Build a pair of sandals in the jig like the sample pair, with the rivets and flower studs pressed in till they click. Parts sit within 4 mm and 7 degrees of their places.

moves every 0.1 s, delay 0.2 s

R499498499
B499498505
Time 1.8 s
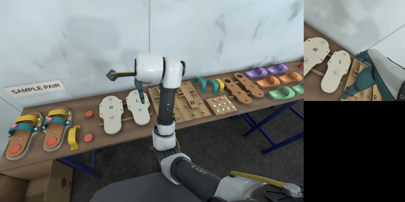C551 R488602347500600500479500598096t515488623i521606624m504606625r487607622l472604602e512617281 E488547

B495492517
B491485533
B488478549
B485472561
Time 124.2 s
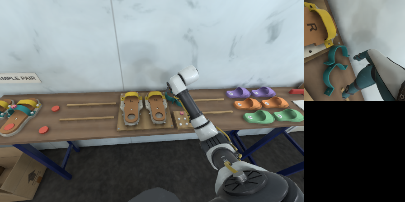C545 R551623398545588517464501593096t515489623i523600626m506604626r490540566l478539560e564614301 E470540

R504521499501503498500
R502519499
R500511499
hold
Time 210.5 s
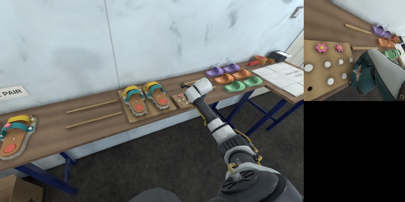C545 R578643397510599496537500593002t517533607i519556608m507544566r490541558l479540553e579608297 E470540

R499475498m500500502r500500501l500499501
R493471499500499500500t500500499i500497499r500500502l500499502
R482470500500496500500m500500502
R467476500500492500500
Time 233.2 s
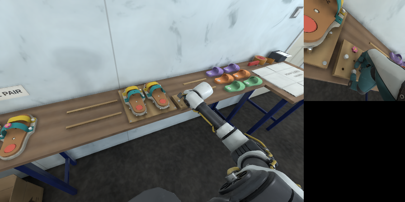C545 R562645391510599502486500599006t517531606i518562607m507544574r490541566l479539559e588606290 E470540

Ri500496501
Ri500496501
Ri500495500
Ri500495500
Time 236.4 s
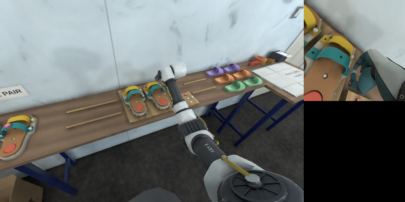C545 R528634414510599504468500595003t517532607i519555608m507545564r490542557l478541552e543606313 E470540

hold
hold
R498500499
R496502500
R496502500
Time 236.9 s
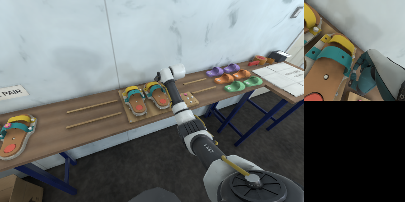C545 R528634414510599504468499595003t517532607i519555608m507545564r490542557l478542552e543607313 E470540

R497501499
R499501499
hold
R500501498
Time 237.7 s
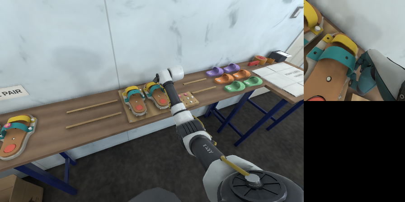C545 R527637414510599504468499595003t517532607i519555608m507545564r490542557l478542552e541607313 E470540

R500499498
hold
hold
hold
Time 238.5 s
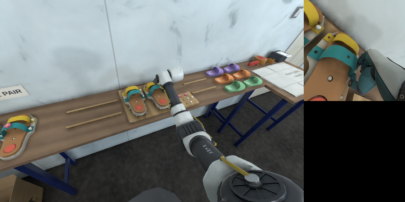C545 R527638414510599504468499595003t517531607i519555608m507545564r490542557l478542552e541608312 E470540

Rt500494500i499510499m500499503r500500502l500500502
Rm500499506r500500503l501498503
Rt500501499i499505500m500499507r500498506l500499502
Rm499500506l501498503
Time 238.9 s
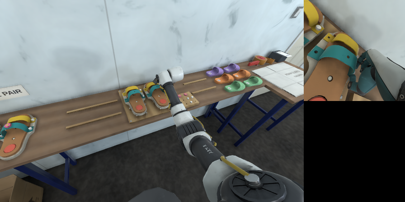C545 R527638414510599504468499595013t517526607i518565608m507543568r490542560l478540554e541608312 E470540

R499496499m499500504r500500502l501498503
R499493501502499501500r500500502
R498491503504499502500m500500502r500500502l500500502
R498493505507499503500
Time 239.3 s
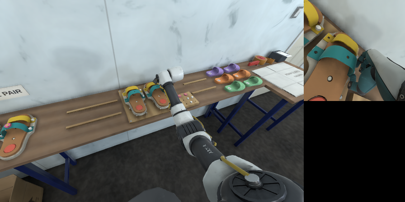C545 R526637414509599505467498595010t517529606i517565608m506543573r490541563l479538557e542607313 E470540

R497495506507499503500l500500501
R498499504505500502500r500500501l501500501
R499501502503500501500
R499504499
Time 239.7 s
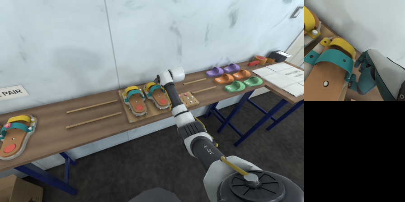C545 R525636418506599514467489594010t517529606i517565608m506543574r490541566l479539559e543608312 E470540

R499505499
R500506499
R500508499t501500501
R500511500
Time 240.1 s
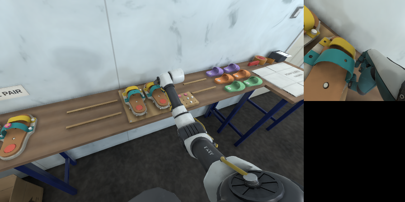C545 R525637418506599515467488594009t517530605i517565608m506543574r490541566l479539559e543609312 E470540

R500513500t501499503
R500515500
R500517500
R500518500t501497505
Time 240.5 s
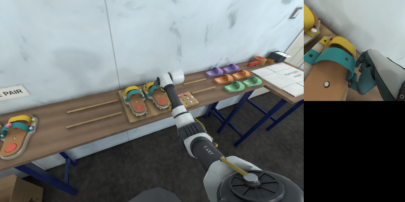C545 R526638419505599515467487593008t517531603i517565608m506543574r490541566l479539559e543609313 E470540

R499518500
Rt500496506
Rt500495507
hold
Rt500494508
R499516500
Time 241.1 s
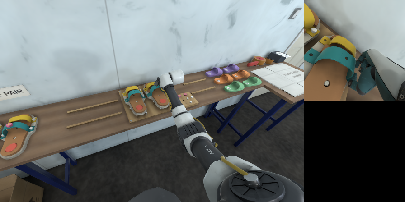C545 R526638420505599515467487593008t518531603i517565608m506543574r490541566l479539559e543608314 E470540

R499507499t500494509
R499495498t500491509i500502500
R500485496500500499500t500490508
R503478493501500498500t500490505
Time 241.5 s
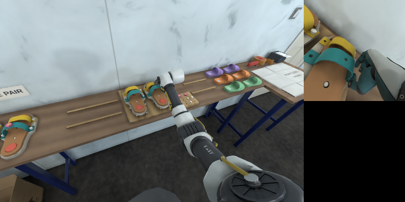C545 R526636418505599514467489594012t518528610i517566608m506543574r490541566l479539559e543608312 E470540

R514482483501499494500t500495500
R526493473501499489500t500503495
R535504466501498486500t500506494
R538508465500498485500
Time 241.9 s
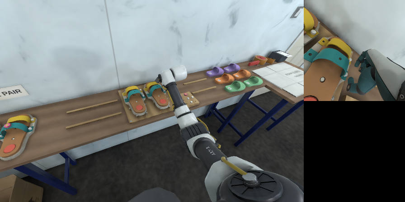C545 R533632411516598515464491593018t518522610i517567608m506543574r490541566l479539559e549611309 E470540

R538509466500498485500
R534509469500499486500
R522511478500499490500
R510512488
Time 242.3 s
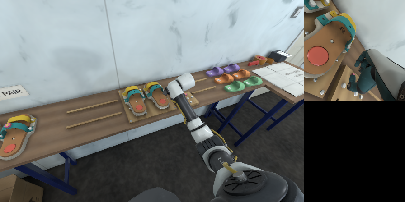C545 R547636399533593516461498592014t518526607i517567608m506543574r490541566l479539559e565616297 E470540

R503509496499500499500
hold
hold
hold
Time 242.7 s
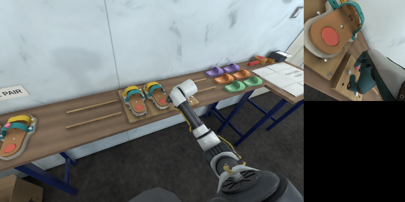C545 R551640396537592516461500592014t518526607i517567608m506543574r490541566l479539559e568617294 E470540

R500503498501500499500
R500509498
R500512499
R500509499
R499505499
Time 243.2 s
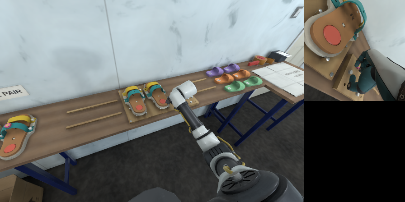C545 R551643396538591516461500592014t518526607i517567608m506543574r490541566l479539559e567618293 E470540

hold
Rt500500499i500498499
Rt500502499i501496499m500500497r500500497l500501498
Rl501500497
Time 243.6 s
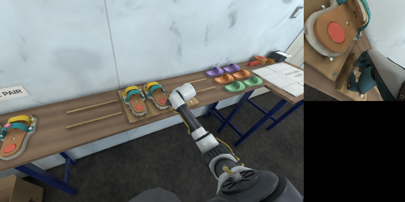C545 R551644396538591516461499592013t517527607i517567607m506543574r490541566l479539559e566619293 E470540

Rt500502499m500500497r500500497
Rt500502499i500496499m500500497r500500497l501500498
Ri500496500m500500497r500500497l500500498
Rt500502500m500500497l500500498
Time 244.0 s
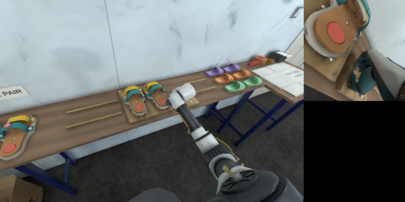C545 R551644396538591516461499592009t517529605i518564607m506543571r490541563l479539556e566619293 E470540

R500499498i500497500m500500497r500500497l500501498
Rt500502500m500500497
Rt501502500i501497500r500501498l500501499
Rt501502500i500498500m500501498r500501498l500501499
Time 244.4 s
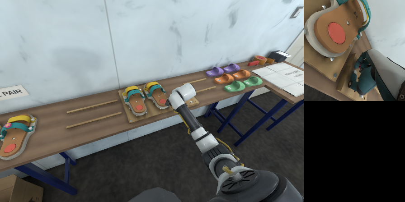C545 R551645396537591516461500592006t517531605i518560606m506543567r490541559l479540554e566619293 E470540

Rt500502500i500498500l500501499
Rt500503500i500498500r500501499
Ri500498500
Ri500498500
R500498499t500503499i500498500
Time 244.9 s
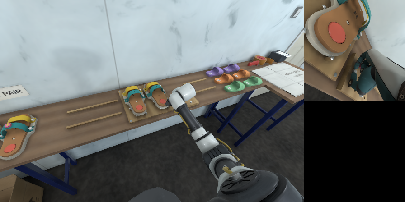C545 R551645396538591516461500592002t517534605i519558606m506544565r490542558l478541552e566619293 E470540

hold
Ri500497499
hold
hold
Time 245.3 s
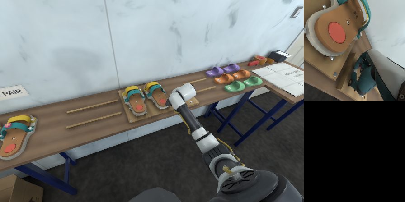C545 R551644396538591516461500592002t517534606i519558607m506544565r490542558l478541552e567619293 E470540

R499495500
R499490500
R499486501t500502499i500497499
R499484500t500501500i500498500m500500501r500500501l500500501
R500476499m500500502
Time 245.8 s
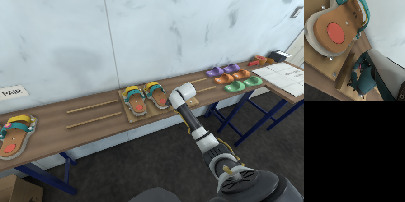C545 R551642396538591516461500592002t517534606i518558607m506544565r490542558l478541552e567618294 E470540

R499467499t500502500i500498499r500499502l500499502
R493460499m500500502
R483462500i500498499
R468471501500501500500
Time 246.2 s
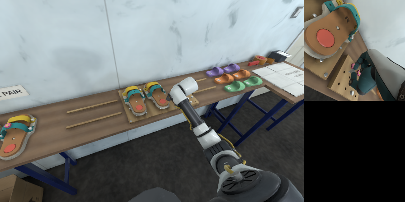C545 R550630396538591516461500592001t517534606i519557607m506544566r490541560l478540554e567615297 E470540

R454483502m500500501
R446491503500501500500
R444493503500501500500
R443494503500501500500
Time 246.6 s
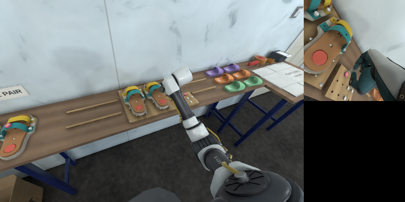C545 R533622398537591516462500593001t517534606i519557607m506544567r490541560l478540554e546617303 E470540

R444494503
R444494503501501499500
R443494503
R443494502500501500500
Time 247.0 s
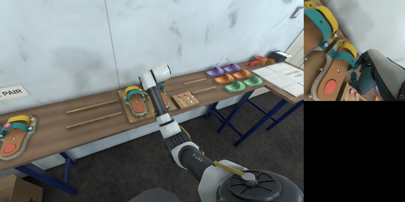C545 R513620399538591515463500593001t517534606i519557607m506544568r490541560l478540554e521614304 E470540

R445494502
R445494503501501500500
R445495503501501500500
R447497503
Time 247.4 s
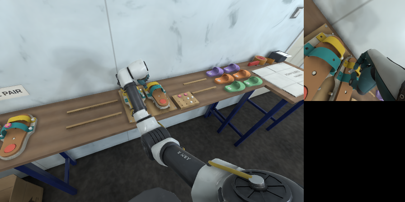C545 R489619401538591514464500593001t517534606i519557607m506544568r490541560l478540554e503605304 E470540

R452501502
R463508501
R474515500500501501500
R485524500
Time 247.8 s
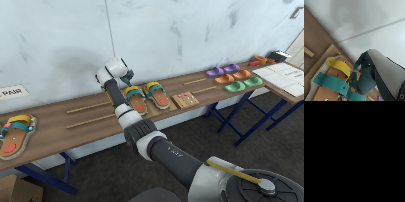C545 R467620403539591514465500594001t517535606i519557607m506544568r490541560l478540554e492594305 E470540

R492528500
R497528499
R499521498
R500512498
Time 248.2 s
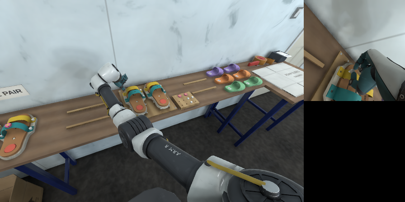C545 R462631403538591514466500594001t517535606i519557607m506544568r490541560l478540554e491593305 E470540

hold
R500498499
hold
hold
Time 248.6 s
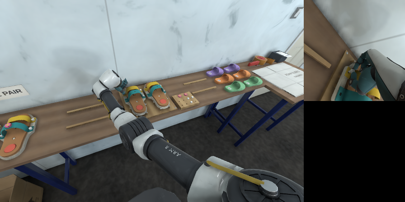C545 R462634403538591514466500594001t517535606i519557607m506544568r490541560l478540554e491594305 E470540

R501498499
R502498499
R503498499
R502499498
hold
R500500498
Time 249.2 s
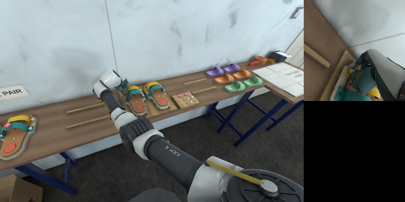C545 R463635403538591514466500594001t517535606i519557607m506544568r490541560l478540554e492595305 E470540

R499501499
R500503499
R500502499
R501502498
